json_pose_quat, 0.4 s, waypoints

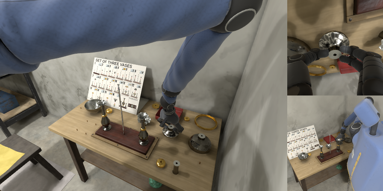R 107 -935 788, 12 -30 -95, 98 19 7, 28, tips 0 -28 159, 15 22 161, -15 23 159. Base. Camera -375 -378 1493, 67 -50 -54, -61 -79 -2
{"arm": {"position": [0.107, -0.935, 0.788], "rotation": [0.145, 0.633, 0.757, -0.075], "gripper": 0.028, "thumb": [0.000, -0.028, 0.159], "index": [0.015, 0.022, 0.161], "middle": [-0.015, 0.023, 0.159]}, "base": [0.000, 0.000, 0.000]}

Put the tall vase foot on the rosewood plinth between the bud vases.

{"arm": {"position": [0.136, -0.906, 0.874], "rotation": [0.146, 0.611, 0.775, -0.071], "gripper": 0.013, "thumb": [0.000, -0.015, 0.153], "index": [0.015, 0.009, 0.155], "middle": [-0.015, 0.013, 0.155]}}
